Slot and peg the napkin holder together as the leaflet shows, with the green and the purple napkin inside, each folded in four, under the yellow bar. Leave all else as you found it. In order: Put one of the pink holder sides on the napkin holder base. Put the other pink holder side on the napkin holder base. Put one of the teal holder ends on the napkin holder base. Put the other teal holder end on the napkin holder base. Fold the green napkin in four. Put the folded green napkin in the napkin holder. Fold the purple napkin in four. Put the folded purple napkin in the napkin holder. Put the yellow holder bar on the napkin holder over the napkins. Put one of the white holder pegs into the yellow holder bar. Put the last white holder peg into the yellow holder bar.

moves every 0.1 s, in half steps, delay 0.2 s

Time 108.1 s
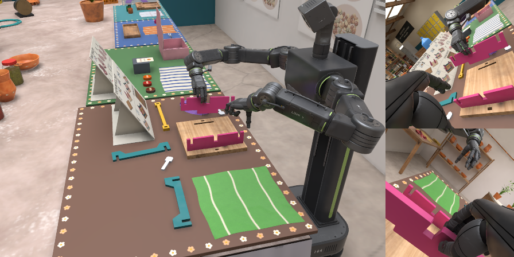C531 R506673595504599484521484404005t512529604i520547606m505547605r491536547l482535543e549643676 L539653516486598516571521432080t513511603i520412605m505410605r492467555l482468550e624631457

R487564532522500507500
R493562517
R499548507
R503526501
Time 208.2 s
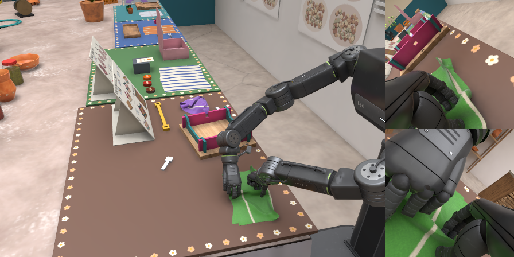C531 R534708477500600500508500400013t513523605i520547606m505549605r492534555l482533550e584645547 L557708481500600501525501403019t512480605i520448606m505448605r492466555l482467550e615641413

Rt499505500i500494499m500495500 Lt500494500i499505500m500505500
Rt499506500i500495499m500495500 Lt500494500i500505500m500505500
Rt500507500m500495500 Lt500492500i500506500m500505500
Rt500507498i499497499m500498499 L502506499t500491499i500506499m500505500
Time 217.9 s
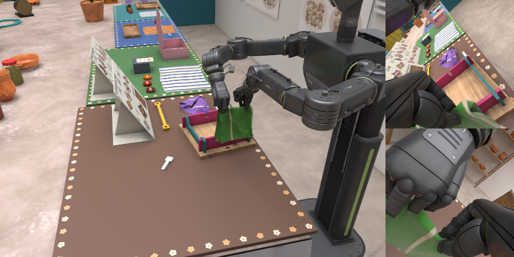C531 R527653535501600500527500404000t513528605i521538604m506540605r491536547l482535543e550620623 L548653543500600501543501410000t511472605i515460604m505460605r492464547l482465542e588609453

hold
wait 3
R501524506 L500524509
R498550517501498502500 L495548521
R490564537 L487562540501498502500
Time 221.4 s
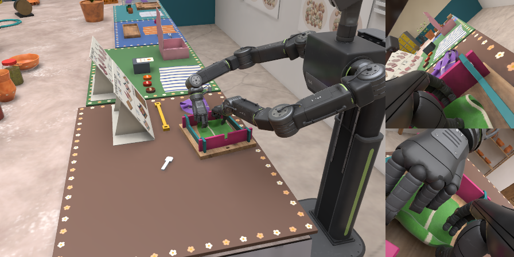C531 R507699587500600500527500404025t513521604i520558605m505559605r492534554l482532549e562637642 L529699595490597520542522412025t513479604i520441605m506441605r492467554l482466548e578646502

R502442499r500500501 L504444498
R502414499 L504416498
R504398498500502500500t500497500i500503500m500503500e495450521 L504402495t500503500i500497500m500497500
R511392494497508499500t500491500i500509500m500509500e501446529 L506396481t500508500i500491500m500492500
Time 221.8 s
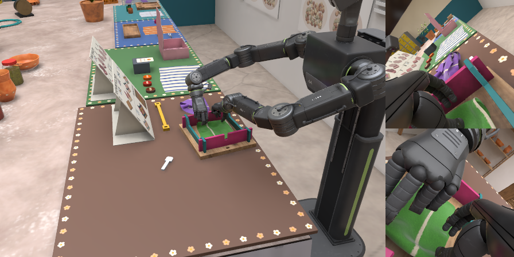C531 R507691587500600500527500404024t513521604i520557605m505558605r492534555l482533550e562634645 L529691595490597520542522412024t513479605i520442605m505442605r492467555l482466549e577643500

R519392493496516500500t500487500i500513500m500512500 L509402461500498500500t500512500i500487500m500488500
R532408488493526499500t500490500 L515422429500494500500t500510500i500490500
R541426483489536501500m500505500 L521444401499490498500e510474402
R547442482488542499500 L524462382499488498500e521476388
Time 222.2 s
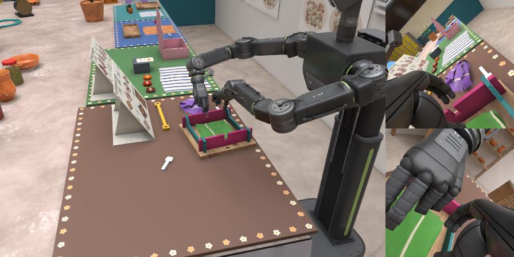C531 R509673587499600498519498402046t513510604i520569605m505569605r492534555l482533550e564626651 L530674590490597520544522413045t513489605i520431605m506431605r492467555l482466549e575636492

R549450481487544500500 L525470374499488498500e531482387
R549452481487544500500 L526476372498488496500e539484389
R547454482487542500500 L526478372498488496500e548484392
R547454482487542500500 L525478370496488497500
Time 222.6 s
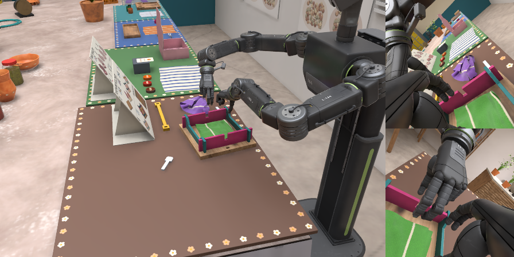C531 R516664584498600493497493400050t513508604i520571605m505570605r492534555l482533550e570623659 L533669572488597519549522416049t513492605i520429605m506430605r492467555l482466549e578633477

R546456480488542499500 L525478370497488499500
R541462483490536498500 L525478370499488498500
R531470486491526500500 L526478372498488496500
R520482492493516499500 L524478373498488496500
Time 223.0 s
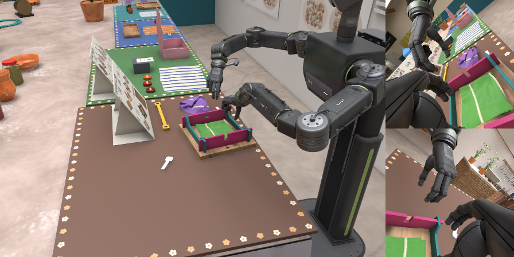C531 R525656580494599486469485406050t513508604i520571605m505570605r492534555l482533550e578618667 L537664546487598517557521420049t513492605i520429605m506430605r492467555l482466549e590630454

L523476371496486497500
L523478371496486497500e590466426
R502498499 L525478370498488496500
L526478372499488498500
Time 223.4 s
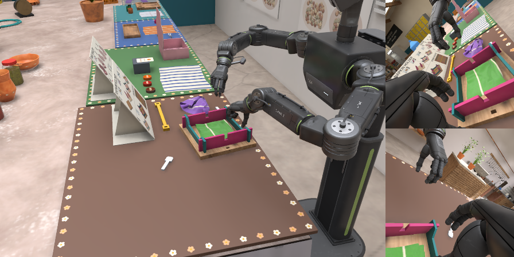C531 R527654579493598484462482409050t513508604i520571605m505570605r492534555l482533550e580618668 L540661527487598515562520424049t513492605i520429605m506430605r492467555l482466549e601626443

L524476373499488498500
L524476373497488499500
L522478378496488497500
L520482395499490498500
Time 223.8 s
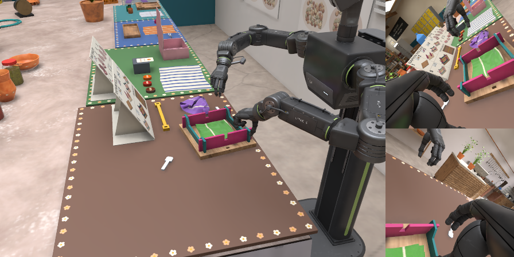C531 R527654579494598483462482409050t513508604i520571605m505570605r492534555l482533550e580617668 L544657505487598514568519429049t513492605i520429605m506430605r492467555l482466549e618621432

L515486420499492498500
L509492452
hold
hold
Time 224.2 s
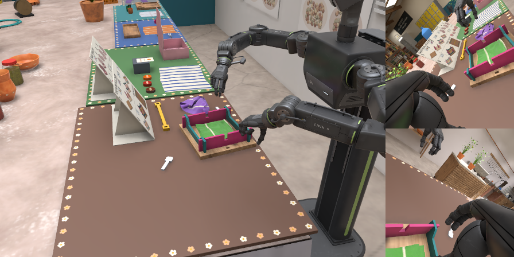C531 R527654579494598484462482409050t513508604i520571605m505570605r492534555l482533550e580618668 L548654487487598512572518433049t513492605i520429605m506430605r492467555l482466549e633617427

L502498499
hold
hold
B501494497
B502483491
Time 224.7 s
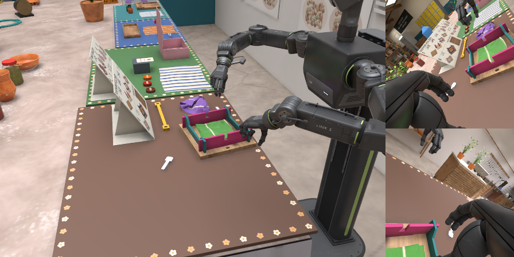C531 R527654579494598484462482409050t513508604i520571605m505570605r492534555l482533550e580618668 L548654486487598512572517433049t513492605i520429605m506430605r492467555l482466549e633617427

B502471484
B503460478
B504451473
B505444469
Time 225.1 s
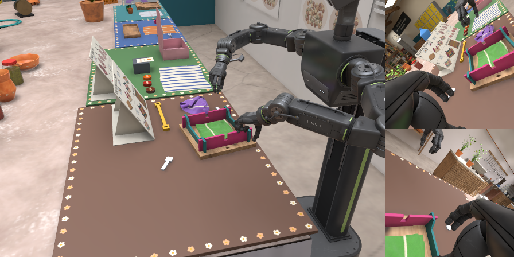C531 R525654594493598484458483411050t513508604i520571605m505570605r492534555l482533550e582617682 L541654501488598513569518430049t513492605i520429605m506430605r492467555l482466549e624617439

B505439466
B504436465
B504437465
B504440467
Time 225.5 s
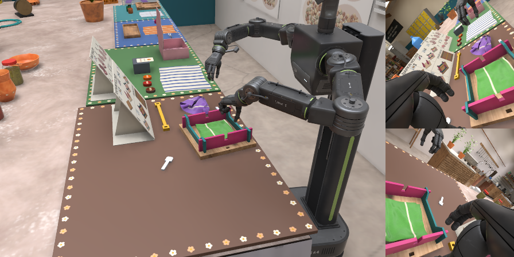C531 R522654631491598485450483415050t513508604i520571605m505570605r492534555l482533550e587617713 L529654537489598514562517424049t513492605i520429605m506430605r492467555l482466549e606617467

B504445470
B504452474
B504461479
B503472485
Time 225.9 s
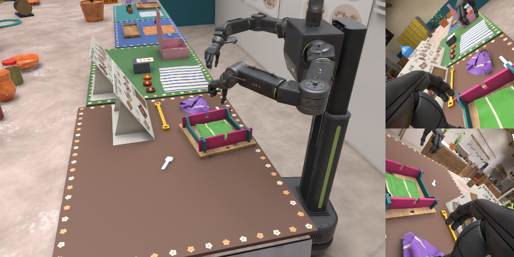C531 R522654664490598485443482420050t513508604i520571605m505570605r492534555l482533550e593617735 L522653568490599514556517419049t513492605i520429605m506430605r492467555l482466549e594617488

B501485491
hold
hold
hold
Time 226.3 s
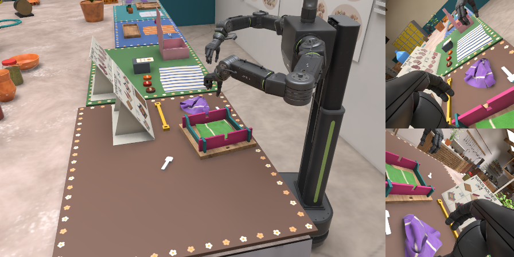C531 R524654678490598485440482422050t513508604i520571605m505570605r492534555l482533550e598618750 L519653583491599514552517417049t513492605i520429605m506430605r492467555l482466549e587617503

hold
R501500506500500500500
hold
hold
